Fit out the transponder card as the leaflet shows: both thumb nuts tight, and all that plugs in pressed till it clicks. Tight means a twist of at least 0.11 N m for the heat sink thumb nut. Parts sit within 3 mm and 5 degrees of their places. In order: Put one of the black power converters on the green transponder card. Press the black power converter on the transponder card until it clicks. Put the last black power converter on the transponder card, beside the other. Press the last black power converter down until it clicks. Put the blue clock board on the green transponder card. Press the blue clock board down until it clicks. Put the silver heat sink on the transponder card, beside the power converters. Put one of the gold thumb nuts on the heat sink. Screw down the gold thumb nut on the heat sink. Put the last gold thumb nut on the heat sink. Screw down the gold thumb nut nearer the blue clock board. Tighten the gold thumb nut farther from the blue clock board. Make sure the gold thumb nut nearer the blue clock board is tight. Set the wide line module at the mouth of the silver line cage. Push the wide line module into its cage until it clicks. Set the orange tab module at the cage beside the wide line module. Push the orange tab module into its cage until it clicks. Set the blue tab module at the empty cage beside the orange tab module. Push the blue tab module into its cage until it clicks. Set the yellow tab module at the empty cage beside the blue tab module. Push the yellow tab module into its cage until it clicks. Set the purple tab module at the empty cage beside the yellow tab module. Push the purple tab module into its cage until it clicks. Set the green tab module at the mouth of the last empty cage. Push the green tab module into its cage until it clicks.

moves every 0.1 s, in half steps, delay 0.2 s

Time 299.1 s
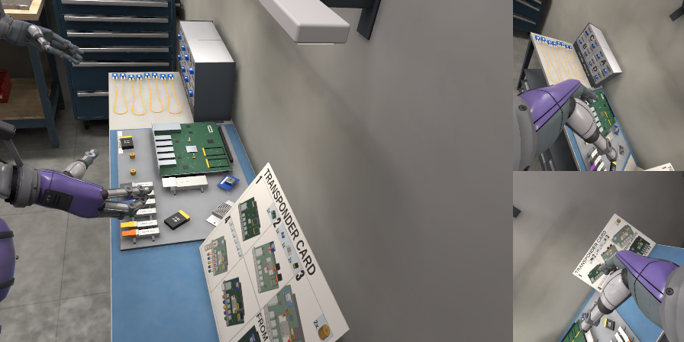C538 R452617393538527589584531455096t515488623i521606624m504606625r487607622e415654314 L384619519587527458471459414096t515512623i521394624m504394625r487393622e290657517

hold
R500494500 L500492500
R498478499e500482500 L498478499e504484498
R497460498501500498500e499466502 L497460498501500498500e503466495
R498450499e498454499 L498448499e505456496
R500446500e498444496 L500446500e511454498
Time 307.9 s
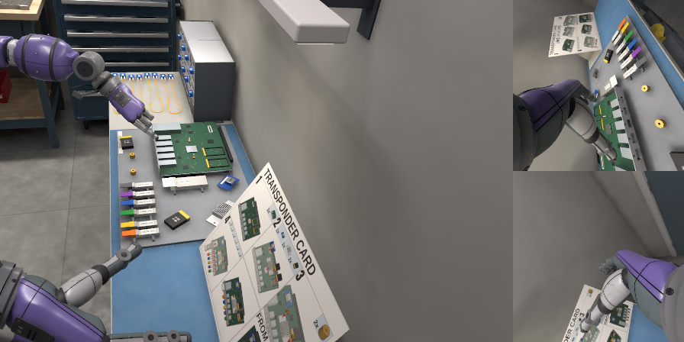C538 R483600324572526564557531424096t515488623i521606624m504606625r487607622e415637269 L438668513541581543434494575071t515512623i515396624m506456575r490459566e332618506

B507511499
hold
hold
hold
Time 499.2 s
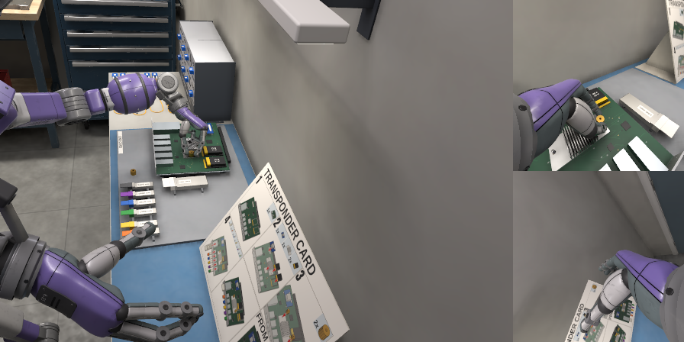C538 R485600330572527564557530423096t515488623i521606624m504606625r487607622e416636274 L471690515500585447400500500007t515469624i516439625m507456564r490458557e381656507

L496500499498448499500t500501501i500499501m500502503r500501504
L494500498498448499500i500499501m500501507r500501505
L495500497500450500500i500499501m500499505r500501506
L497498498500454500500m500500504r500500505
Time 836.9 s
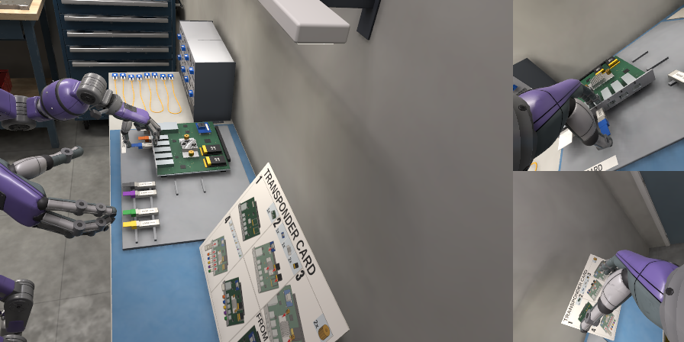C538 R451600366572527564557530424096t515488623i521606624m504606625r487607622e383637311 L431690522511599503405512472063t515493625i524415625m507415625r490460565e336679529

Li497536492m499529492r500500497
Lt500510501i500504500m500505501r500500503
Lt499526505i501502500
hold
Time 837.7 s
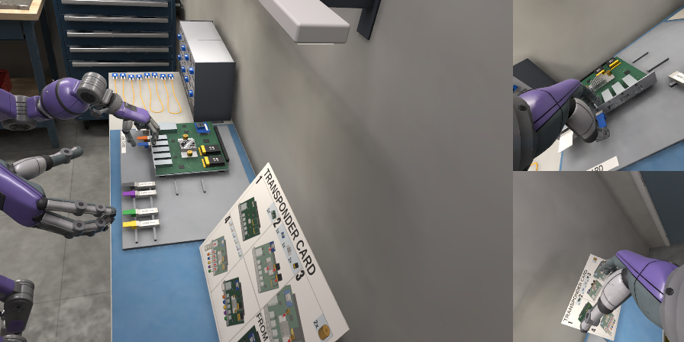C538 R451600366572527564557530424096t515488623i521606624m504606625r487607622e383637311 L431690522512599503405512472053t515488625i524420625m506420626r490460566e336679529

L498492499i499498500m500498500
L498486499
L500482500t500499500
L500484500
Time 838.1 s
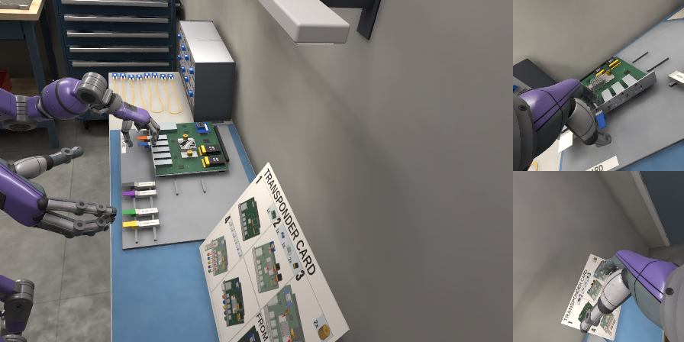C538 R451600366572527564557530424096t515488623i521606624m504606625r487607622e383637311 L431689522511599503405511473056t515489624i524418625m506418626r490460566e337678529

L500488500
hold
hold
hold
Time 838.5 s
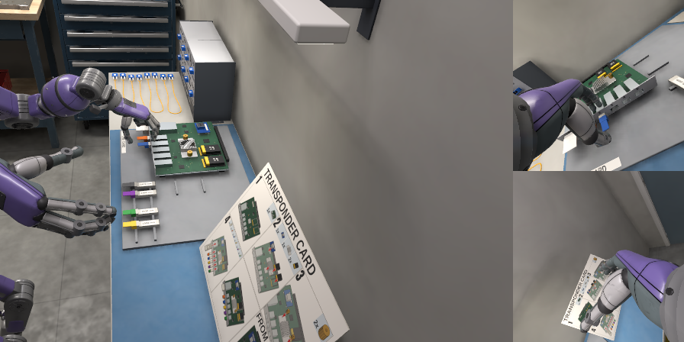C538 R451600366572527564557530424096t515488623i521606624m504606625r487607622e383636311 L431686522511599503405512472055t515488624i523418625m506418626r490460566e338677530

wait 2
L505500503501500498500t500501500i500499500m500499500
L508504506502500497500
L507514505
L503524502
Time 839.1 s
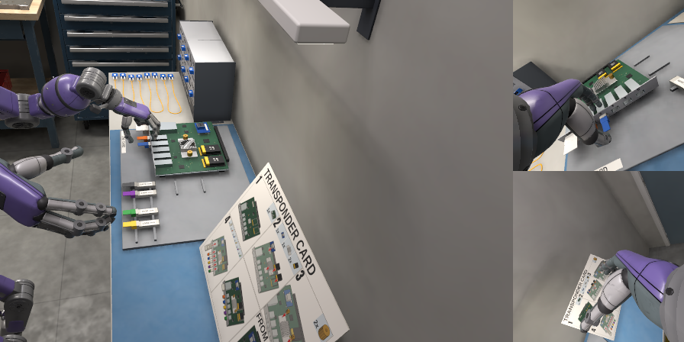C538 R451600366572527564557530424096t515488623i521606624m504606625r487607622e383636311 L432686523512599503405513473056t515489624i523418625m506418626r490460566e338677530

L500522500
L500514500
hold
L500504500
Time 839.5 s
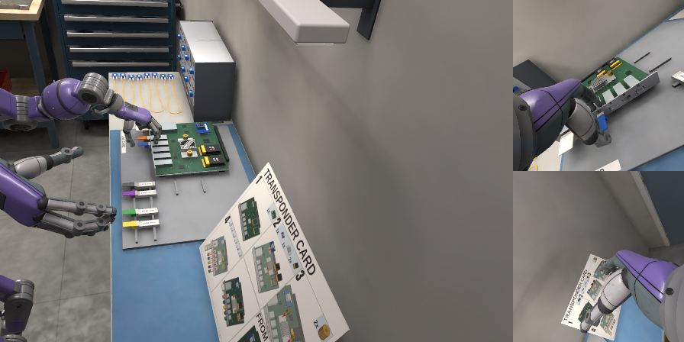C538 R451600366572527564557530424096t515488623i521606624m504606625r487607622e383637311 L432690523513599504405513473057t515489624i523417625m506417625r490460566e337679529

hold
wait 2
L498504499500500497500t500494500i500505500m500506500
L498504499502500494500t500489500i500511500m500511500
Lt500488500i500512500m500512500
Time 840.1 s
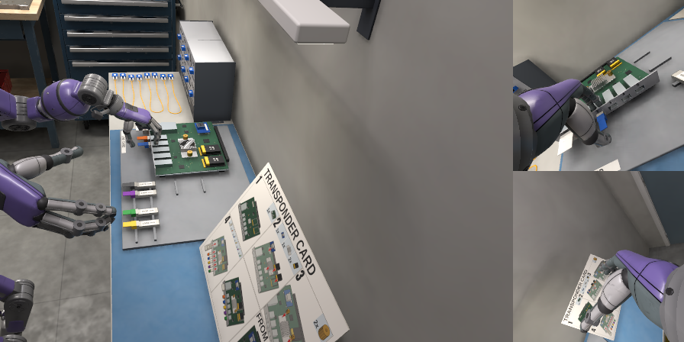C538 R451600366572527564557530424096t515488623i521606624m504606625r487607622e383637311 L432690523513599504405514473056t515489624i523417625m506417625r490460566e336679528

Lt500497500i500504500m500505500
Lt501486497i499507498m500506498r500500499
Lt504464487i498517495m499516494r500500497
Lt507447472i497528490m499526489
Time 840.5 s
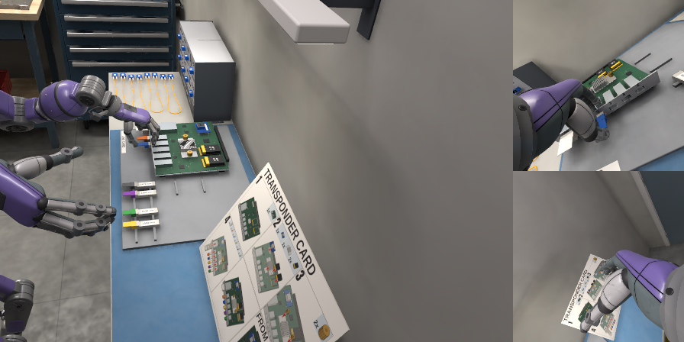C538 R451600366572527564557530424096t515488623i521606624m504606625r487607622e383637311 L432690523516599505405517473041t515481625i524426626m506425625r490460566e335679528

Lt508445467i497531488m499528487r500500497
Lt508444466i497535487m499531486r500500497
Lm498532486r500500497
Lr500500497
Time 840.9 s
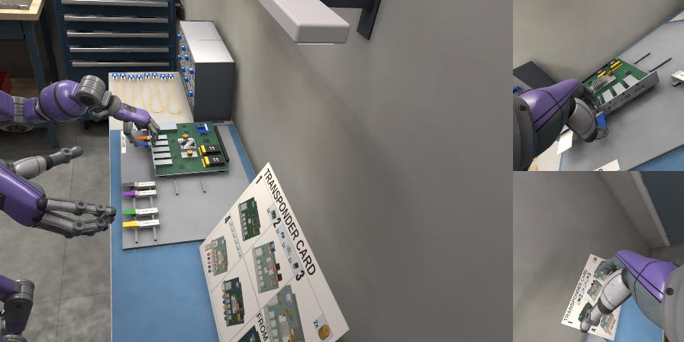C538 R451600366572527564557530424096t515488623i521606624m504606625r487607622e383637311 L432691523516599505405517473035t515476624i523426625m508426625r490460562e335679528

Lt508447470i499532489m496529488r500499497
Lt508453476i501528491m499525490r500499497
Lt507459482i501524493m499522492
Lt503469489i499517496m498516495
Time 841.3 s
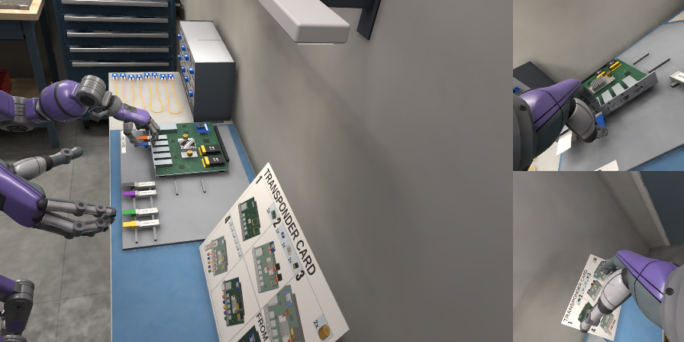C538 R451600366572527564557530424096t515488623i521606624m504606625r487607622e383637311 L432690523515599505405516473035t514477624i522426625m508426625r490459558e335679528

Lt501489498i499506499m500506499r500500501
Lt499500500i499500500m501500500
Lt500501500i499499500m500499500
Li499498500m500498500
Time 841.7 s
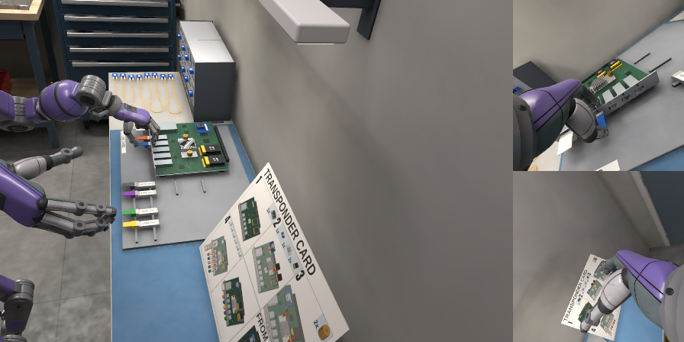C538 R451600366572527564557530424096t515488623i521606624m504606625r487607622e383637311 L432690523516599505405516473038t514479624i523426625m508426625r490459558e335679528

Lt500501499i500498500m500498500
Lt500505499i500494500m500494500r500501501
Lt500509500i501491500m499492501r500501504
Lt501506501i501491500m498491501r500501506
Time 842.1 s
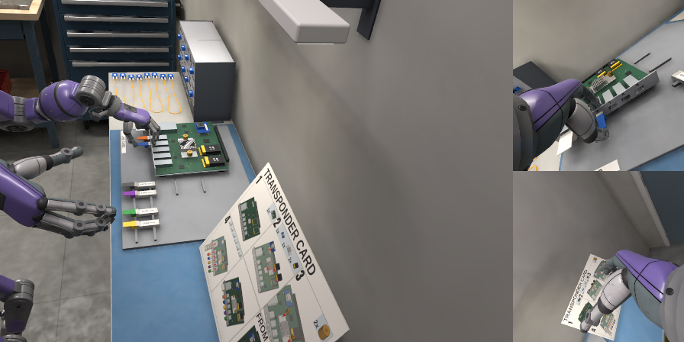C538 R451600366572527564557530424096t515488623i521606624m504606625r487607622e383637311 L432691523516599505405517473044t514481624i522423625m508423625r490459558e335679528

Lt501502501i501496500r500500505
Lt501498500i501502500m498496500r500500504
Lt500498500i501505500
Li500506500
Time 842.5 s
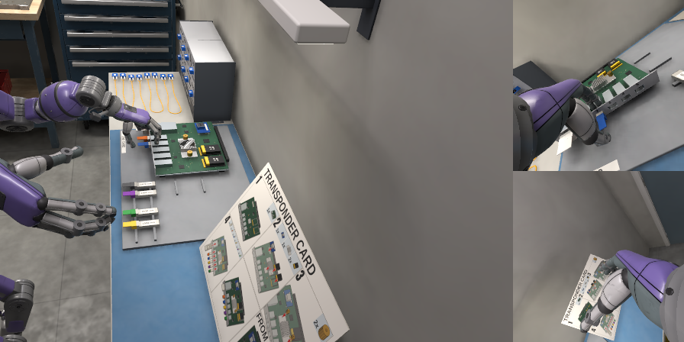C538 R451600366572527564557530424096t515488623i521606624m504606625r487607622e383637311 L432691523516599505405517473057t515486624i523415625m506414625r490460564e335679528

Lt500499500m500501500
Li500504500m501503500
Li500504500m501505500
Li500504500m501506500
Li500504500m500505500
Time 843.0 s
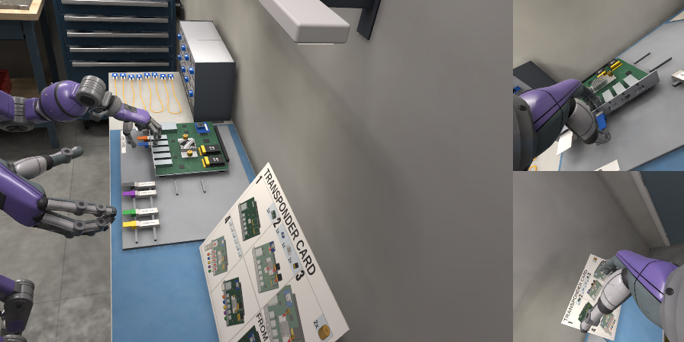C538 R451600366572527564557530424096t515488623i521606624m504606625r487607622e383636311 L432691523516599505405517473052t515485624i524420625m506416625r490460566e335679528

Lm500505500
hold
Lm500503500
L500498500m500503500
L500492500
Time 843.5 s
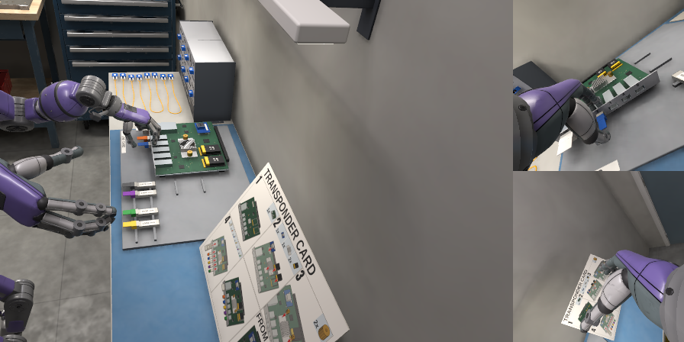C538 R451600366572527564557530424096t515488623i521606624m504606625r487607622e383637311 L432691523516599505405517473048t515485624i524423625m506421625r490460566e335679528

L500480500i500499500m500501500
L500472500i500498500m500499500
L500472500m500498500
L500480500
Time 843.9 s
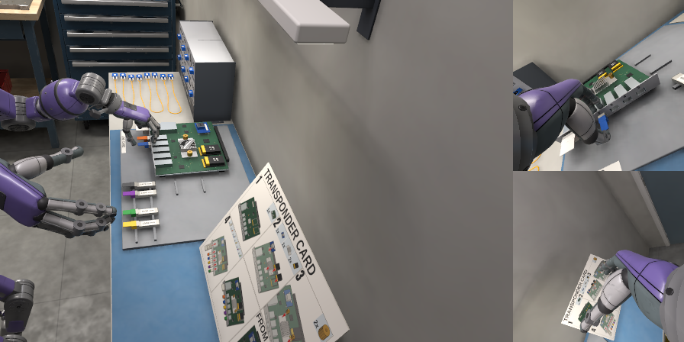C538 R451600366572527564557530424096t515488623i521606624m504606625r487607622e383637311 L432687523516599505405516473046t515485624i524423625m506423625r490460566e337678529

L500488500
hold
hold
hold
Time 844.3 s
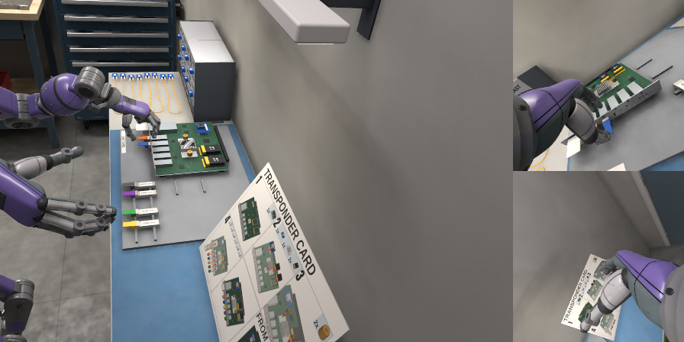C538 R451600366572527564557530424096t515488623i521606624m504606625r487607622e383636311 L432684523516599505405516473048t515485624i524422625m506422625r490460566e338677530

Lt500501500i500498500m500501500
Lt500507501i498492501m499509497
Lt500516501i495482501m499526480
Lt500523500i494477499m499532461
Lt500521498i493482497m500523456
Li498491498
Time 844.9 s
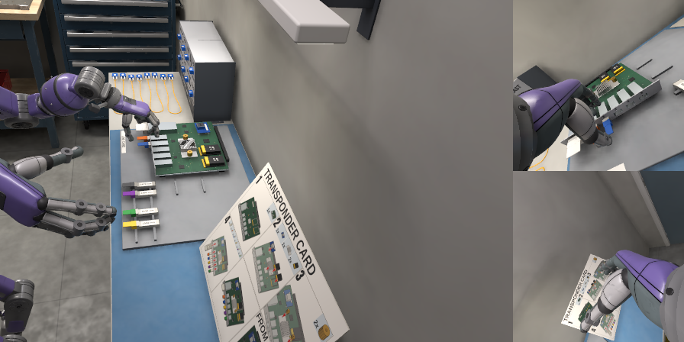C538 R451600366572527564557530424096t515488623i521606624m504606625r487607622e383637311 L432684523516599505405516473059t515500625i520404627m505448605r490460566e338677530

Li498497499m501501489
Lm501500496
hold
L500492493502506501500t500490501i499505501
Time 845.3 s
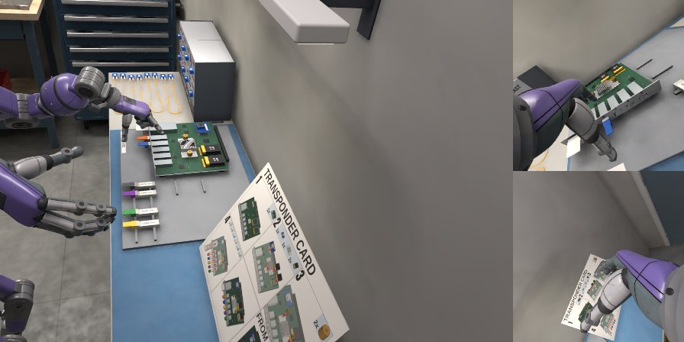C538 R451600366572527564557530424096t515488623i521606624m504606625r487607622e383637311 L432684523516599505405516473072t515512623i516395624m506456576r490460566e338677530

L505480479506516502500t500485501i499510501
L511474454512528504500t500485501i500512501
L517478421518542506500t500487500i500509500
L522488400523550506500t500487500i500510499
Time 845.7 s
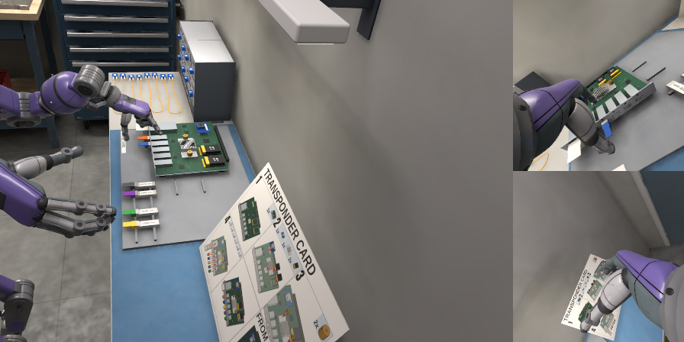C538 R451600367572527564557530424096t515488623i521606624m504606625r487607622e383636311 L433681518515599508402516484053t515499624i515406626m506456574r490460566e341676531

L524496394523552506500t500486500i500511500
L523500391525552503500t500487500i500511500
L521502395523550499500t500490500i500512500
L520500389522552496500t500492500i500512500
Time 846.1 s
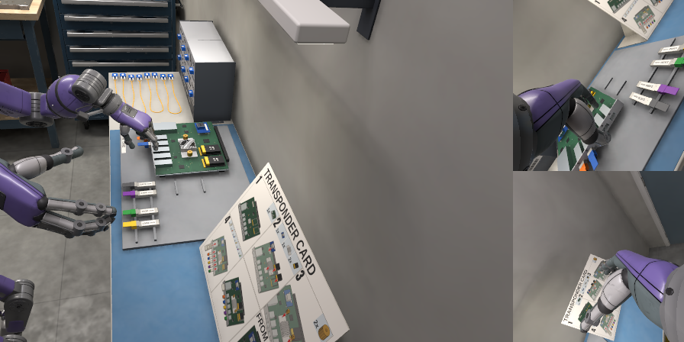C538 R451600366572527564557530424096t515488623i521606624m504606625r487607622e383636311 L438679496516597520404511524031t515483624i515418626m506456574r490460566e354674528

L520500392522552496500t500492500i500512500
L519502393522552493500t500499500i500503500
L518504395521552491500t501493498i501508498m500500498r500500498
L518504395519552487500t500498500i500503500m499500500r500500501
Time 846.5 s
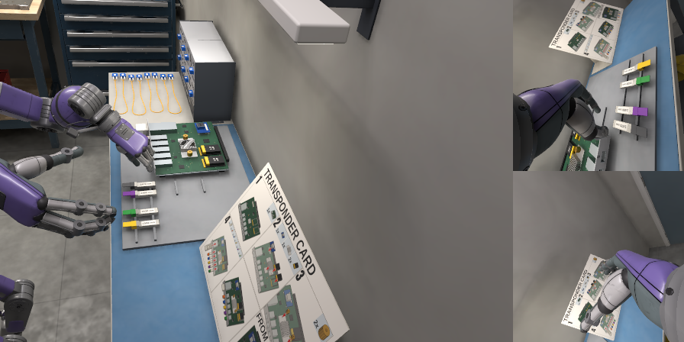C538 R451600366572527564557530424096t515488623i521606624m504606625r487607622e383636311 L442679473529592528421506561015t515474624i515431626m506456574r490460566e366674521

L519504401518550486500t500497499i500505499r500500501
L516510408515546486500t499502501i499498501m500500501
L514520422512542486500t500499500i500502500
L510528441509536487500t501494499i501506499m500500498r500500498
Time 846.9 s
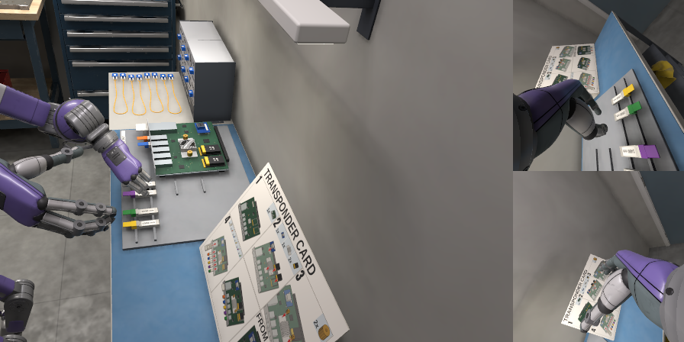C538 R451600366572527564557530424096t515488623i521606624m504606625r487607622e383636311 L447680451548584526449502586011t515471624i516435625m506456574r490460566e374673513

L505534462505528489500t500499500i500502500m500500501r499500500
L503536478504520491500i499498500m500500501r500500501
L501528491503514495500t499503501r500500501
L498516499502508497500
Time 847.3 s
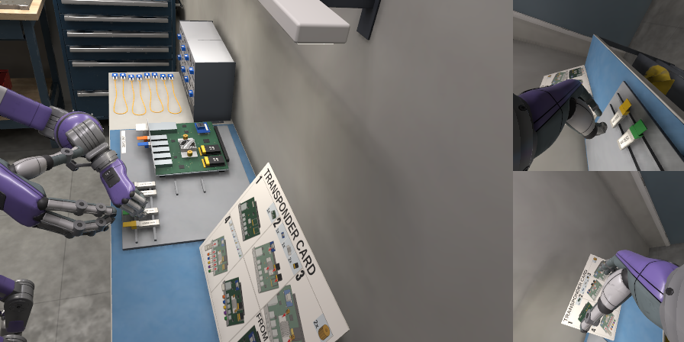C538 R451600366572527564557530424096t515488623i521606624m504606625r487607622e383636311 L449687441560578519470500595008t515470624i516437625m506457574r490460566e374675511

L500508500
L500502500
hold
hold
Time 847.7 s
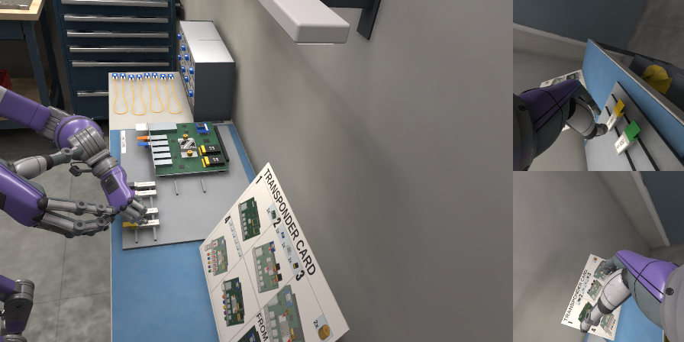C538 R451600366572527564557530424096t515488623i521606624m504606625r487607622e383637311 L449689441562576518473500596011t515472624i515435625m506456575r490460566e373675511

hold
L500514500499504502500
L502528501
L500532503
L499528502500502500500
L500520500
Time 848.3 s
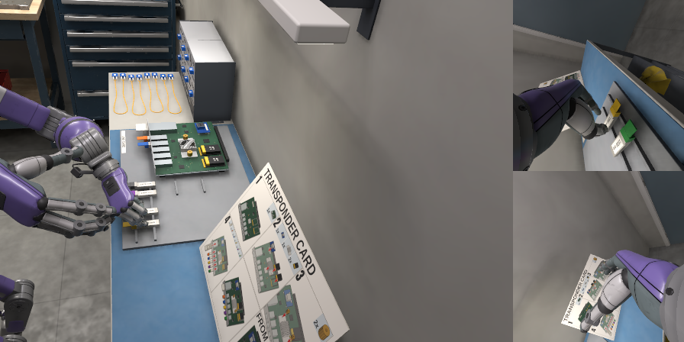C538 R451600366572527564557530424096t515488623i521606624m504606625r487607622e383637311 L449693441562577516475500597011t515472624i515435625m506456575r490460566e371676512

L500514500
hold
hold
hold
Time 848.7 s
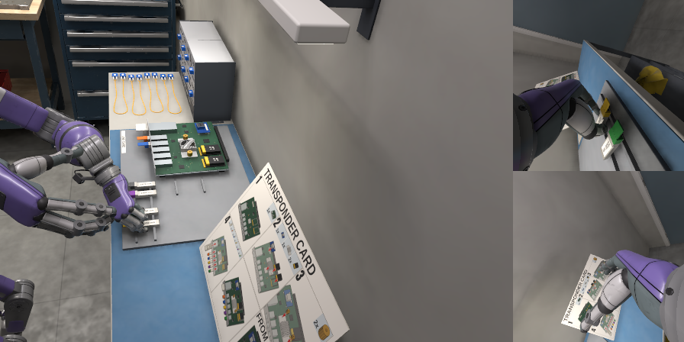C538 R451600366572527564557530424096t515488623i521606624m504606625r487607622e383637311 L449697441562577516476500597011t515472624i515435625m506456575r490460566e370677512

hold
hold
Lt500494500i500504500
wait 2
Lt500499500i500501500
Lt501494498i501506498m500500498r500500499
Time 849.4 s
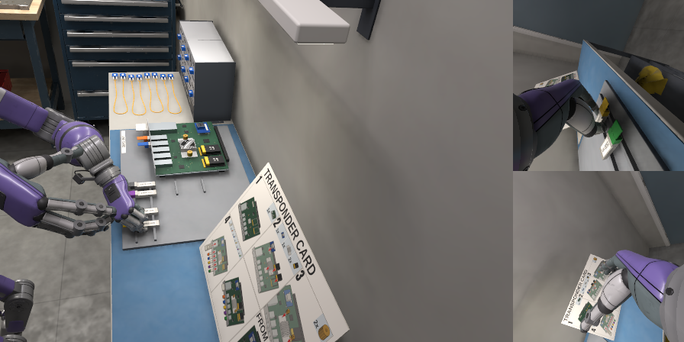C538 R451600366572527564557530424096t515488623i521606624m504606625r487607622e383637311 L449697441562577516476500597006t515468625i515437625m506456575r490460566e370677512

Lt501488496i502511496m500500497r500500497
Lt501486495i502514495m500500497
Li502513496m500500497r500500497
L500488500m500500497r500500497
L500466500m500500497
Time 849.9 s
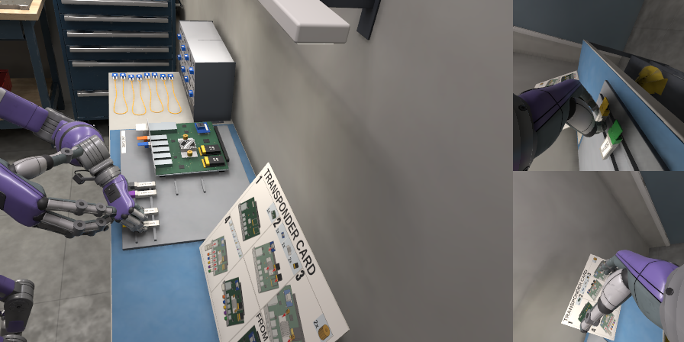C538 R451600366572527564557530424096t515488623i521606624m504606625r487607622e383637311 L449697441562577516476500597004t515466624i515438625m506456572r490460564e370677512

L495444514m500500497r500500497
L488430538
L478440565m500500497r500499497
L471462590
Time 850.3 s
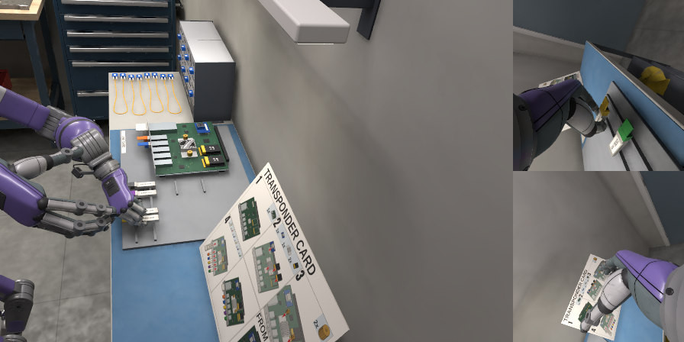C538 R451600366572527564557530424096t515488623i521606624m504606625r487607622e383637311 L448688443562577516476500597004t515466624i515438625m507456568r490460560e372673516

L466486603t502487496m500500497r500499498
L464496607
L465500605m500499497r500499498
L465502605499498502500
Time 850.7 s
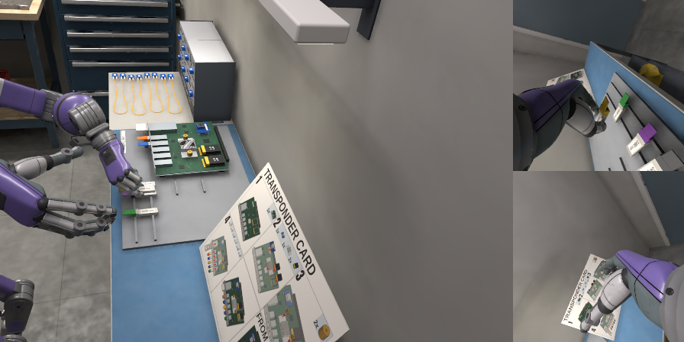C538 R451600366572526564557530424096t515488623i521606624m504606625r487607622e383637311 L442681463562577516476500597004t515466624i515438625m507456565r490459557e359666532

L465500605
L466500606
L468502604
L465504605
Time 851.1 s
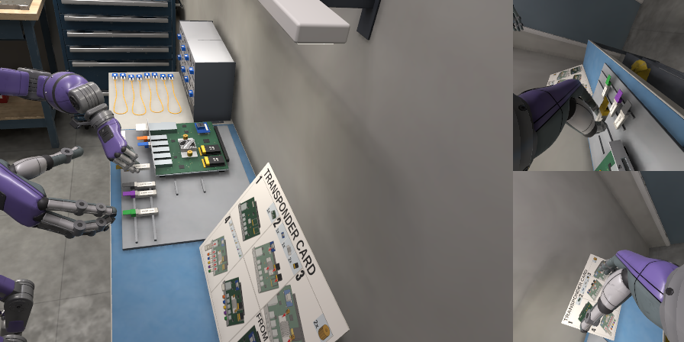C538 R451600366572526564557530424096t515488623i521606624m504606625r487607622e383637311 L434681486562577515475501597005t515466624i515438625m507455563r490458556e339654545

L467514594
L474528577
L483540554
L495548524
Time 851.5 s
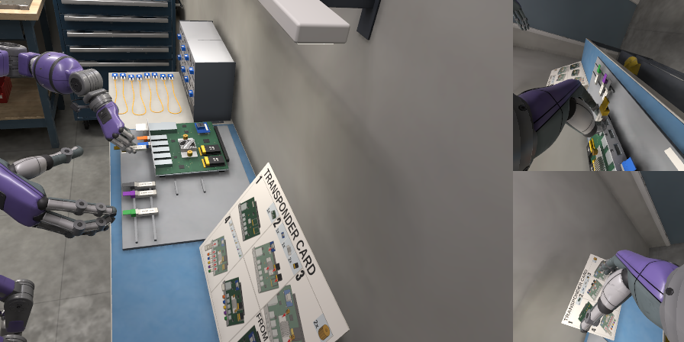C538 R451600366572526564557530424096t515488623i521606624m504606625r487607622e383637311 L427683507562577515475501597005t515466624i515438625m507455563r490458556e324641551

L505544506
L512526501
L510510503
hold
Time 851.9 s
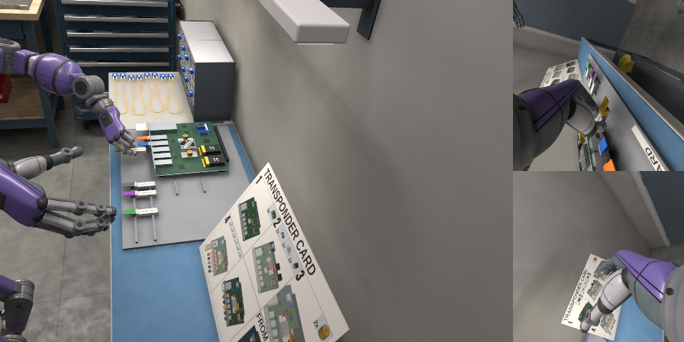C538 R451600366572527564557530424096t515488623i521606624m504606625r487607622e383637311 L427692512562577515475501597005t515466624i515438625m507455563r490458556e324644550

hold
hold
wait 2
L505500503
L507500507500498500500
